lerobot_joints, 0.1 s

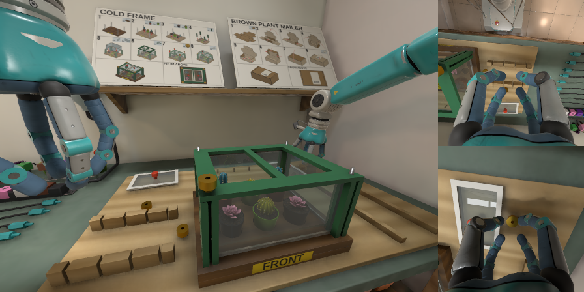R joints 85 56 -113 49 -51 57 -52, 601 -458 898, 14 8 -99, -62 -77 -15, 35, tips 0 -24 123, 25 0 123, 0 24 123, -24 0 123. L joints 99 47 -79 122 -77 82 -127, 334 99 1041, 0 0 -100, -75 66 0, 29, tips 0 21 123, 21 0 123, 0 -21 123, -21 0 123. Torso joints 470. Base. Camera 168 -21 1109, 93 -22 -29, -23 -97 0
{"right_j1.pos": 84.7, "right_j2.pos": 56.0, "right_j3.pos": -113.5, "right_j4.pos": 49.4, "right_j5.pos": -51.2, "right_j6.pos": 56.6, "right_j7.pos": -52.3, "right_grip.pos": 28, "right_thumb_x.pos": 0.0, "right_thumb_y.pos": -24.0, "right_thumb_z.pos": 123.2, "right_index_x.pos": 24.5, "right_index_y.pos": 0.0, "right_index_z.pos": 122.9, "right_middle_x.pos": 0.0, "right_middle_y.pos": 24.1, "right_middle_z.pos": 123.3, "right_ring_x.pos": -24.1, "right_ring_y.pos": 0.0, "right_ring_z.pos": 123.0, "left_j1.pos": 98.7, "left_j2.pos": 47.0, "left_j3.pos": -78.9, "left_j4.pos": 122.1, "left_j5.pos": -77.5, "left_j6.pos": 81.9, "left_j7.pos": -127.3, "left_grip.pos": 23, "left_thumb_x.pos": 0.0, "left_thumb_y.pos": 21.3, "left_thumb_z.pos": 123.2, "left_index_x.pos": 21.0, "left_index_y.pos": 0.0, "left_index_z.pos": 122.8, "left_middle_x.pos": 0.0, "left_middle_y.pos": -21.4, "left_middle_z.pos": 123.2, "left_ring_x.pos": -20.7, "left_ring_y.pos": 0.0, "left_ring_z.pos": 123.0, "t1.pos": 469.9, "forward.pos": 0.0, "left.pos": 0.0, "turn_left.pos": 0.0}

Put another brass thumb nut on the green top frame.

{"right_j1.pos": 84.2, "right_j2.pos": 55.5, "right_j3.pos": -113.3, "right_j4.pos": 48.7, "right_j5.pos": -51.2, "right_j6.pos": 56.5, "right_j7.pos": -52.7, "right_grip.pos": 28, "right_thumb_x.pos": 0.0, "right_thumb_y.pos": -24.2, "right_thumb_z.pos": 123.3, "right_index_x.pos": 23.9, "right_index_y.pos": 0.0, "right_index_z.pos": 123.1, "right_middle_x.pos": 0.0, "right_middle_y.pos": 24.0, "right_middle_z.pos": 123.4, "right_ring_x.pos": -23.9, "right_ring_y.pos": 0.0, "right_ring_z.pos": 123.0, "left_j1.pos": 98.7, "left_j2.pos": 47.0, "left_j3.pos": -78.9, "left_j4.pos": 122.1, "left_j5.pos": -77.5, "left_j6.pos": 81.9, "left_j7.pos": -127.3, "left_grip.pos": 24, "left_thumb_x.pos": 0.0, "left_thumb_y.pos": 21.5, "left_thumb_z.pos": 123.2, "left_index_x.pos": 21.4, "left_index_y.pos": 0.0, "left_index_z.pos": 122.9, "left_middle_x.pos": 0.0, "left_middle_y.pos": -21.6, "left_middle_z.pos": 123.2, "left_ring_x.pos": -20.7, "left_ring_y.pos": 0.0, "left_ring_z.pos": 123.1, "t1.pos": 469.9, "forward.pos": 0.0, "left.pos": 0.0, "turn_left.pos": 0.0}
